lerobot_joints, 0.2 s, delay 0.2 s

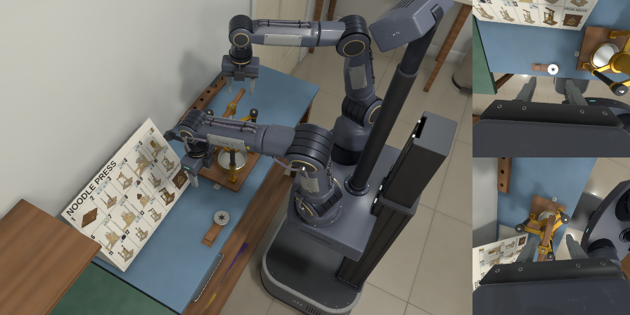R joints -65 37 -40 67 5 93 96, 420 32 1163, 0 0 -100, -92 -40 0, 59. L joints -21 6 -29 97 -17 76 -4, 397 323 1070, 0 0 -100, 0 -100 0, 60. Torso joints 499. Base. Camera -28 857 2077, 29 -51 -81, -87 -48 -1
{"right_j1.pos": -65.4, "right_j2.pos": 36.9, "right_j3.pos": -40.4, "right_j4.pos": 66.8, "right_j5.pos": 5.4, "right_j6.pos": 93.4, "right_j7.pos": 95.6, "right_grip.pos": 54, "left_j1.pos": -21.3, "left_j2.pos": 6.1, "left_j3.pos": -28.9, "left_j4.pos": 96.7, "left_j5.pos": -17.5, "left_j6.pos": 76.0, "left_j7.pos": -3.6, "left_grip.pos": 55, "t1.pos": 498.7, "forward.pos": 0.0, "left.pos": 0.0, "turn_left.pos": 0.0}

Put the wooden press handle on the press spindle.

{"right_j1.pos": -61.8, "right_j2.pos": 24.7, "right_j3.pos": -36.5, "right_j4.pos": 78.2, "right_j5.pos": -3.3, "right_j6.pos": 90.5, "right_j7.pos": 57.2, "right_grip.pos": 54, "left_j1.pos": -21.3, "left_j2.pos": 6.1, "left_j3.pos": -28.9, "left_j4.pos": 96.7, "left_j5.pos": -17.5, "left_j6.pos": 76.0, "left_j7.pos": -3.6, "left_grip.pos": 55, "t1.pos": 498.7, "forward.pos": 0.0, "left.pos": 0.0, "turn_left.pos": 0.0}
